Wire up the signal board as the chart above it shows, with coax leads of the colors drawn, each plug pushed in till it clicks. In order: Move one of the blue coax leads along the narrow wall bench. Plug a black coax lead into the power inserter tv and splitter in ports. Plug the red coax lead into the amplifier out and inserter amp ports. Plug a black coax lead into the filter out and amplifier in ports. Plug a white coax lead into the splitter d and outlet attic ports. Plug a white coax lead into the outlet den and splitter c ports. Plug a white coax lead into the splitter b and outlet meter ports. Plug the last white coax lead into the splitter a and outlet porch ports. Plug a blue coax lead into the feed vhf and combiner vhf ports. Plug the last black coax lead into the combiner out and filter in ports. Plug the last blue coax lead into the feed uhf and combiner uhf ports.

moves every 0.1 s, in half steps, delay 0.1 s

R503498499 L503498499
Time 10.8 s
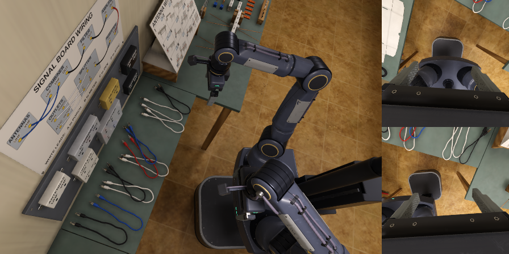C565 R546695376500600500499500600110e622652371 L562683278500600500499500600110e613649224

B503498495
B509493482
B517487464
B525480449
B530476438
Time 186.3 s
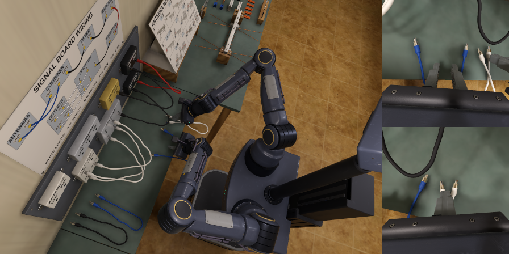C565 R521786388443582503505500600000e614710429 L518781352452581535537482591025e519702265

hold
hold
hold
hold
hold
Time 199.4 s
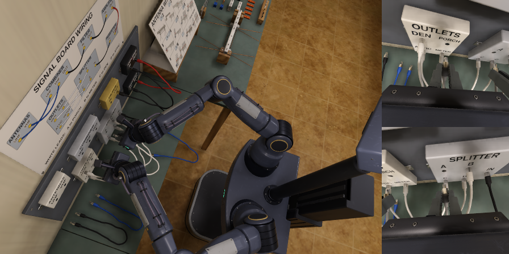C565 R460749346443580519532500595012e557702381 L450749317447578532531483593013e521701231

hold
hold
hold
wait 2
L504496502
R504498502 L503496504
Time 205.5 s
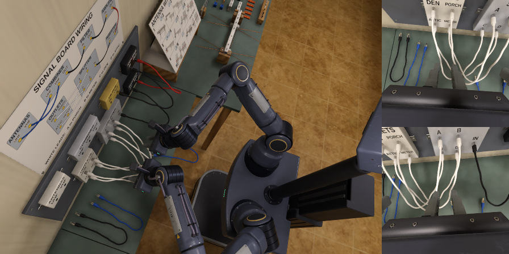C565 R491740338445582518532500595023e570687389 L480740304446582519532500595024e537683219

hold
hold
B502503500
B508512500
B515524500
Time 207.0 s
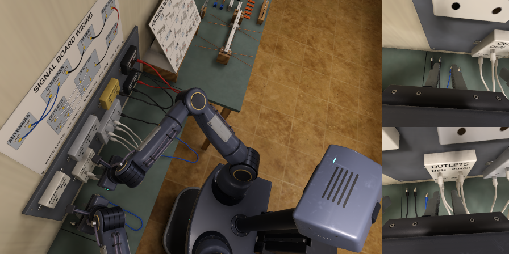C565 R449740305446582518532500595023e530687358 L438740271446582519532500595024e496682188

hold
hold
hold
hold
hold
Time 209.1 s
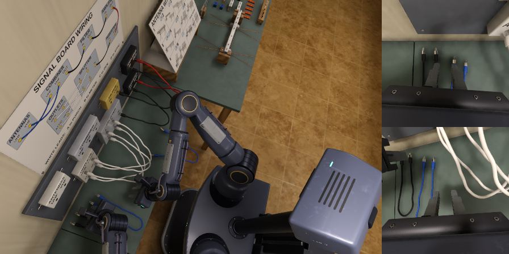C565 R481774293441581508535516592023e523698360 L441777276448582524542500591024e480703190

R523532507497500501500 L506534520
R516520503 L501522512
R510510503 L500510504
L502502501
hold
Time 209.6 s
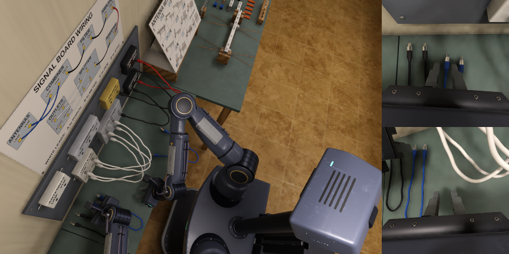C565 R485781294441580507535518592023e522701360 L441784280448582524543500590024e477707193

hold
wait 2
Le497518492
Le493550483
L502498501e492570476
Le493576483
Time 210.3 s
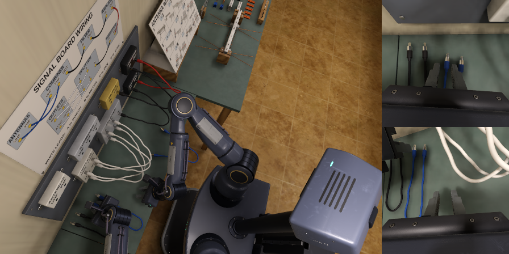C565 R485781294441580507534517592023e522701360 L441784280448582525543500590024e477712191

Le495580487
Le497582488
Le499560493
L500498500
hold
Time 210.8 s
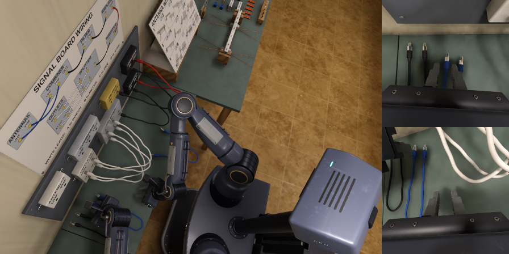C565 R485781294441580507534517592023e522701360 L441784280449582525543500590024e476731188

hold
hold
L497508505500502500500
L492520512
L489534514500504500500
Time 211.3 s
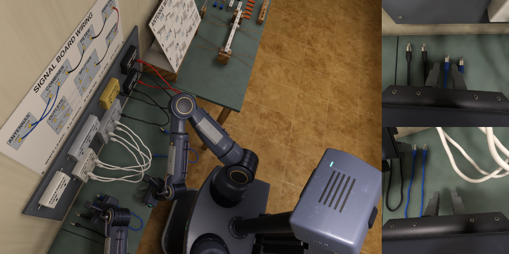C565 R485781294441580507534517592023e522701360 L440786281449582525543500590024e476731188

L489540514
L491532509e498528508
L496518505
L500508500
hold
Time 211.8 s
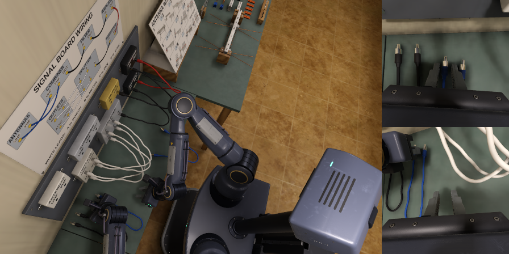C565 R485781294441580507535517592023e522701360 L438794283449582526545500589024e475737191

hold
hold
L500498500500500500476
hold
L502498501
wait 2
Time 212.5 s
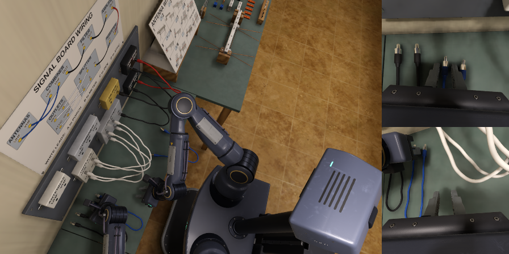C565 R485781294441580507535517592023e522701360 L438794283449582526545500589015e475737191

hold
L502492501
L502480501
R495500497 L502468496502500501500
R484500497501502498500 L499458488504498500500
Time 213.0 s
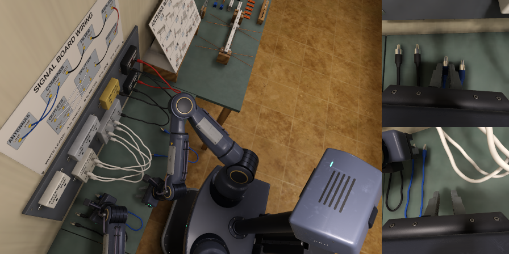C565 R485781294441580507535517592023e522701360 L438791283449582526545500589013e475735190

R465498494503506499500 L495460478507494499500
R448498493505508498500 L493472468511490496500e514496467
R432498489508512497500 L490484457514486494500e522514450
R418494485509516495500 L487490445519484493500
R412494484512520494500 L487492440520484494500
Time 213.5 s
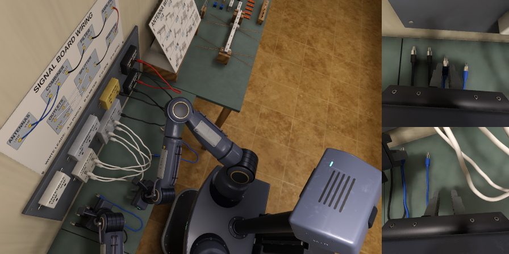C565 R474781292443581513540513591023e518702355 L436784277449581528538491592013e478734182

R409498485512524493500e458526426 L486490438520482494500
R419504488512522494500 L485490444519482493500
R435510493509516495500 L487492454516486494500
R452512499505510498500 L492492465512490497500
R471512501503506499500 L496494476508492497500
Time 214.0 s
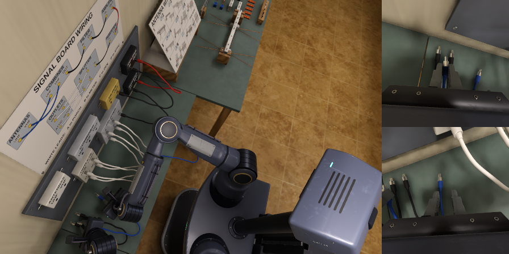C565 R450783288453582532558501582023e508708336 L432782260449578535522472593013e489737165

R485508504 L497496488
hold
hold
hold
hold
L504498502502500501500
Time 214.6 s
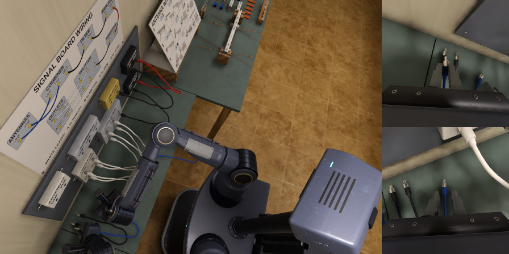C565 R447784289454582534559500581023e507710335 L431782258449578536519469593013e490737164

R502502501500502500500
R494510504
R487522509500504500500
R483534512500504500500
R483538512500504500500e491536496
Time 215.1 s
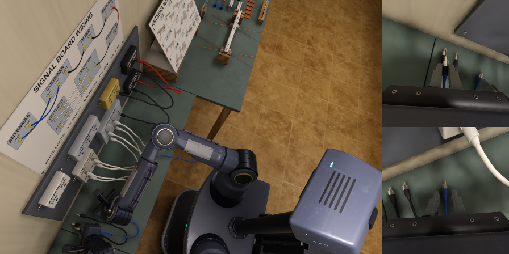C565 R445787289454582535560500580023e507711334 L431782258449578537519469593013e490737164

R489532510e494530499
R495520506
hold
R502500501
hold
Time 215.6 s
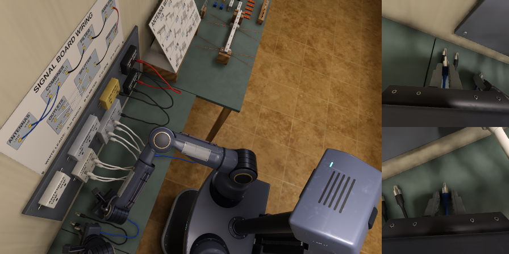C565 R442794291455582535562500579023e505717333 L431782258449578537519469593013e490737164

hold
R502498501499500502476
hold
hold
hold
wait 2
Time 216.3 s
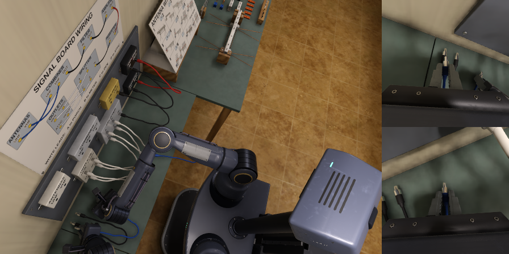C565 R442794291455582535562500579012e505717333 L431782258449578537519469593013e490737164

R502494501 L502496501
R502484501 L502492501
R504472502 L503486499
R504460500 L504476500497500501500e498490499
R508452497500498500500 L508464497e499486502
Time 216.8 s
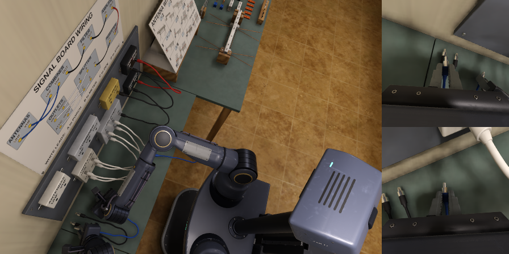C565 R442790291455582535562500579012e506715334 L431780258449578537519469593013e490736164

R512442497502496501500e509470509 L512448497496502500500
R518426495502494501500 L517432493495502502500
R523418498500492500500 L523422493495502502500
R525398499500492500500 L524406496492502503500
R528402507502492501500e529446523 L524410501492504503500
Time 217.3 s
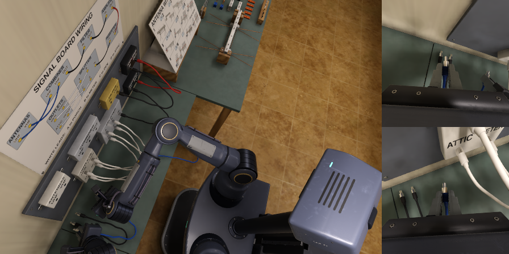C565 R446771290452581533557500582012e509704337 L435763256448578534521473594013e491727163

R525402512502490501500e533450529 L524412505489504504500
R524400523502488501500e540450537 L523412513489504504500
R521404535500486500500e546450542 L518416527488504506500
R517412548501486503500e553456552 L514426540487504505500
R513422562501486503500e555464557 L509434551487504505500
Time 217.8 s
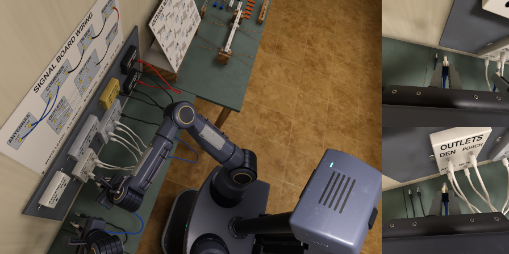C565 R452745296448581528548500588012e520690345 L440741260446579528525483595013e491709167

R507428572502486501500e559472562 L504440562488506507500
R503432577500486500500e561478558 L500446569488506507500
R500438578499488502500e557484552 L497450570488504506500
R496442573501488503500 L496452564491502505500
R496450560502490501500 L495458553494502504500
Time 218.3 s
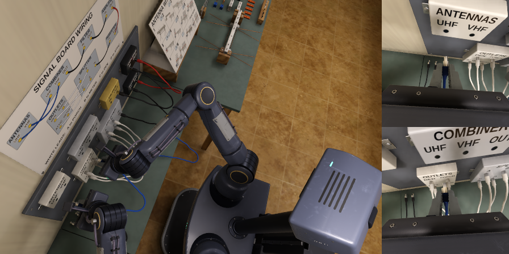C565 R453727315444580522537501593012e535682360 L440726277444580521530496595013e484697186

R495458547502494501500 L493466541496504505500
R493470532501496503500 L492474530496502503500e491496538
R493482519 L494484517
L497494507499500502500
R502496501
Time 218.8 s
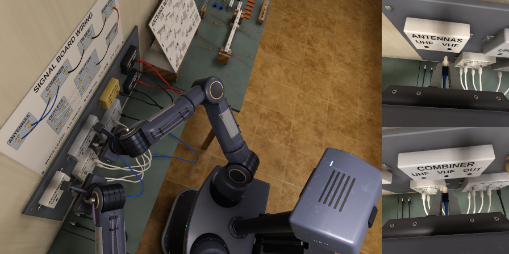C565 R450720325442579520532500595012e542680366 L437719285442579519531500595013e482693199

L503498499
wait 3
R501500498
L501500498
hold
hold
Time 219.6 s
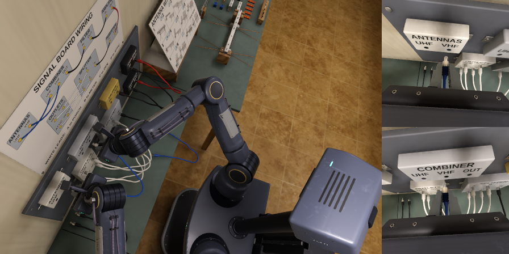C565 R450720325442579520532500595012e542680365 L437720285442579519531500595013e482693199

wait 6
R501498503 L501498503
R499498506 L497498507
R498498508 L496498509
R498498508 L494496508500502500500
R497498505 L493496505
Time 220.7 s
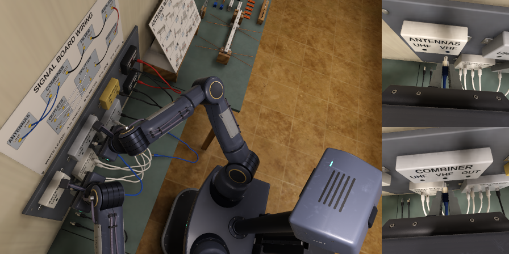C565 R450719326442579520532500595012e543680366 L436719287442579520532500595013e481693201

R494498504 L491498505
R490498502 L491498505
R490498502 L492498503
R492498503 L492498503
R491498505 L490498502
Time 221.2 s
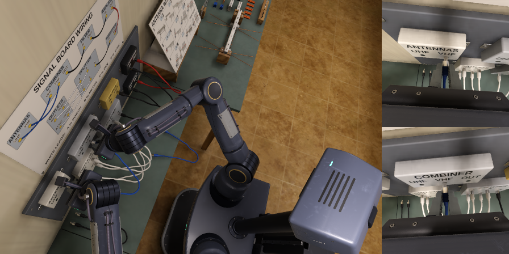C565 R447719327442579520532500595012e541681365 L434719288442579520532500595013e481693202

R489498504 L488498503
R487498505500500500500e487512500 L487498505
R485498504 L485498504
R484498506 L482500505
R481498507 L480500506
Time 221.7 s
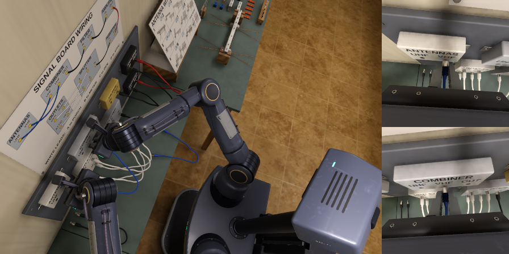C565 R446719328444580520533500595012e539683365 L432719289443580519532500595013e480693204

R481498507 L481500507
R485498504 L482500505
R489498504 L487500505501500503500e496508505
R493498501499498502500 L490500502
R497498501 L495500502502498501500
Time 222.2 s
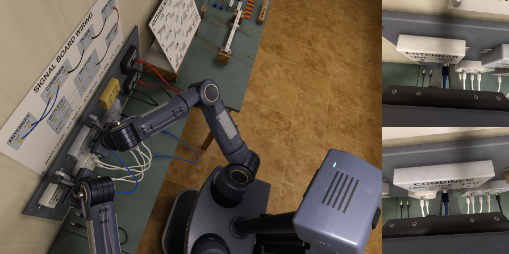C565 R445719328444581519532500595012e538683364 L431719289444581519532500595013e480694205

R501498498500500500500 L498500499501498498500
R503498499500500500500 L500500500
hold
hold
L503498499500500500500
hold
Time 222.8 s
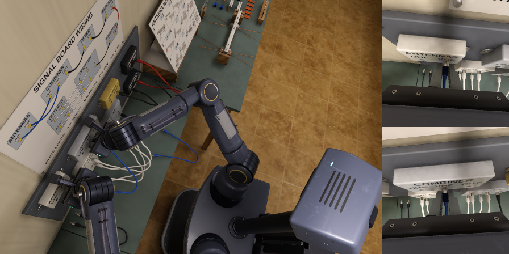C565 R445719328445581519532500595012e538683365 L431719289445581518531500595013e480694205

hold
hold
R503498499500500500512 L503498499500500500512
hold
hold
hold
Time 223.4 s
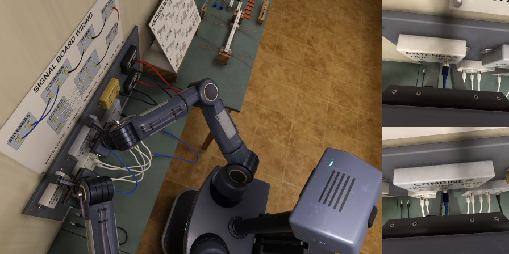C565 R445719328445581519532500595022e539683364 L431719289445581518531500595025e480693205

hold
hold
R503496499 L504496500
R511486496 L508488497
R520476492 L517478493
R528472487 L526472488
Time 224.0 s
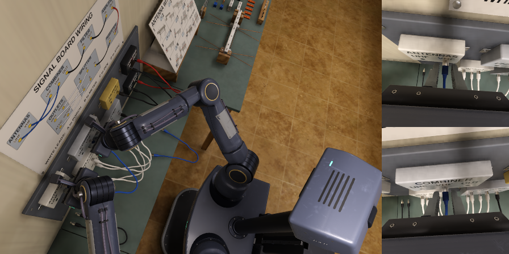C565 R447717327445581519532500595024e540681364 L433717288445581518532500595025e481692204

R537474482499500502500 L532474484
R551484472497500501500 L544486477e510490474
R566496461497500501500e528484507 L556498467e514494462
R580506450496500500500e530484506 L566508456e518494449
R589514441e532480502 L570516452e522496444
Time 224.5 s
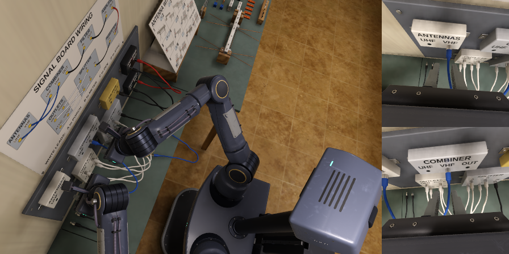C565 R461714318444581517532502595024e548676365 L445714281445581519532500595025e485689195

R589522436496500500500e527478495 L568524451e522498444
R584530436e520482492 L565532452e522504446
R582538435496500500500e510484489 L559540451e520510445
R580544432496498500500e499488484 L553548450e519516447
R569552431496498500500e484492479 L543556452e516522448
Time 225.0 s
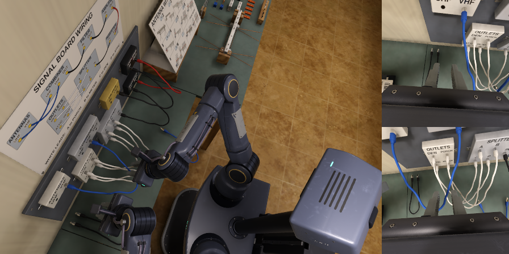C565 R483723301443581514532506595024e552671363 L461724268444581519532500595025e491690180

R560564431494500499500e467498471 L534568452e513532451
R544576437493500501500e449508467 L514580458e506542454
R528586442493500501500e435518464 L495590464e501550461
R508592451493498501500e425530462 L475596473e497558470
R490590460e425542466 L459592483e490560480
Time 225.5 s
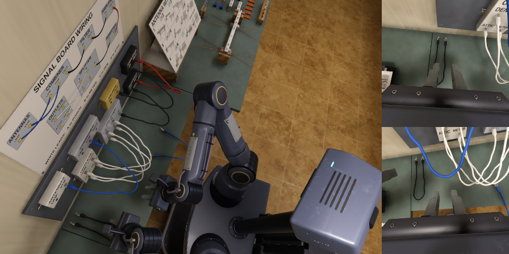C565 R493741286442581510531511594024e542672355 L464743258445581519531500595025e493699171

R474588472496500500500e429550472 L446590492e483562490
R460584481495500502500e437554479 L436586498e480562499
R452580488495498502500e446556487 L431580505e477560507
R447574495e454558494 L427574509500500500500e476558513
R443570499496500500500 L422572514e475554519
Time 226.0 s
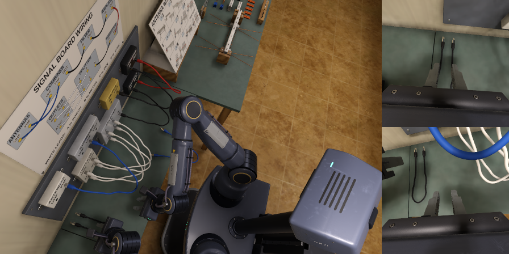C565 R482766280442581507530514594024e522688348 L445769257445582518531500595025e487718169

R444564502495500502500 L424566515e476550526
R452552503 L433554514e480540524
R458542504 L445542513500500500500e482536523
R472528502 L462526510
R484520501497500501500 L476520508
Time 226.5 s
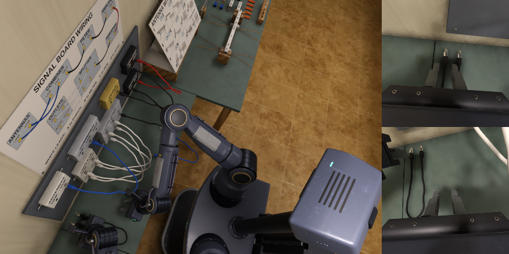C565 R470780280441581505530516594024e516698347 L430783260446582518532500595025e483727174

R496506500 L491506505
L499500502
hold
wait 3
R501498503 L501496503
hold
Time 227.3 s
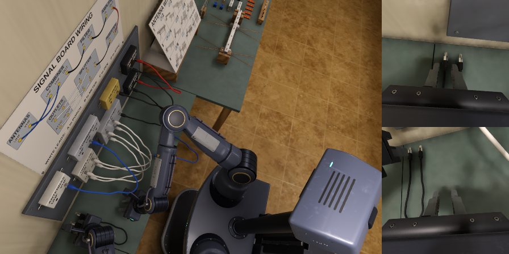C565 R469781280441581504530518594024e515700347 L427784261446582518531500595025e482729175

R501498503 L501496503
hold
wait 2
L496510503500500500497
L488522506500500500497
L483534507
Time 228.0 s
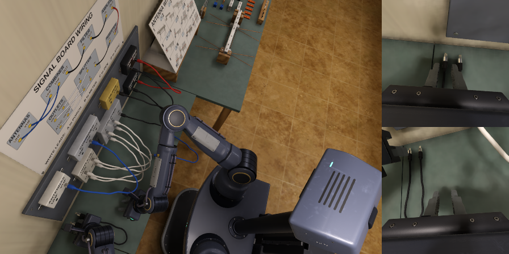C565 R468781280441581504530518594024e515700348 L426786261446582518531500595025e481730177

L483538507
L489530504
L495520502
Le500512500
L502502501
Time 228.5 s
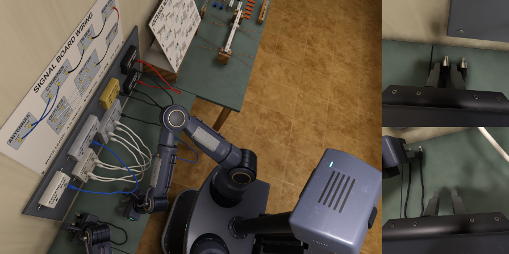C565 R468781280441581504530518594024e515700348 L423794262446582518532500595022e480734178

hold
hold
R502498501500500500497 L502498501499500502479
hold
hold
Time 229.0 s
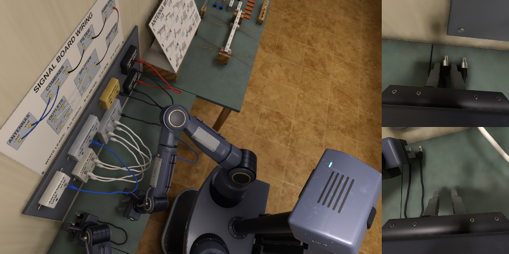C565 R468781280441581504530518594024e516700348 L423794263445582518531500595022e480735178

hold
hold
hold
hold
hold
R490500497502500501500 L502484501
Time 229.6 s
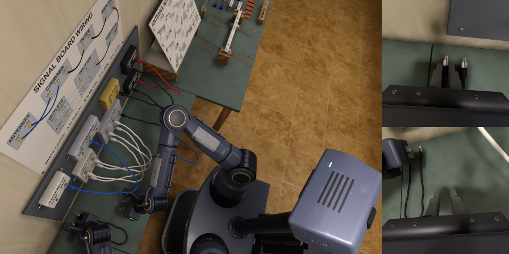C565 R468781280441581504530518594021e516700348 L423794263445582518532500595012e480735179

R475500492503502499500 L503470499501500498500
R462500486505504498500 L502460492503498499500
R454498485507506499500 L501458485505494498500e508484484
R456498485510508498500 L500466473510490498500e516496472
R459498489512510494500 L499480462514488498500
